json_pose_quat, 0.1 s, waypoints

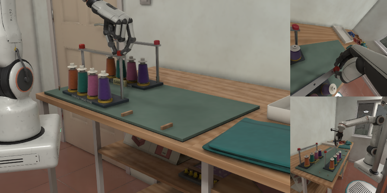R 423 319 223, 1 1 -100, 90 -44 0, 15, tips 17 48 176, 34 85 177, 9 84 178, -14 58 82, -30 59 74. Base. Camera 281 -1173 466, 15 95 -28, 99 -17 -3
{"arm": {"position": [0.423, 0.319, 0.223], "rotation": [0.001, -0.850, -0.527, -0.004], "gripper": 0.015, "thumb": [0.017, 0.048, 0.176], "index": [0.034, 0.085, 0.177], "middle": [0.009, 0.084, 0.178], "ring": [-0.014, 0.058, 0.082], "little": [-0.030, 0.059, 0.074]}, "base": [0.000, 0.000, 0.000]}

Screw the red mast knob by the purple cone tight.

{"arm": {"position": [0.424, 0.319, 0.223], "rotation": [0.000, -0.934, -0.357, 0.001], "gripper": 0.000, "thumb": [0.026, 0.079, 0.164], "index": [0.031, 0.072, 0.173], "middle": [0.008, 0.070, 0.171], "ring": [-0.015, 0.061, 0.080], "little": [-0.030, 0.059, 0.073]}}
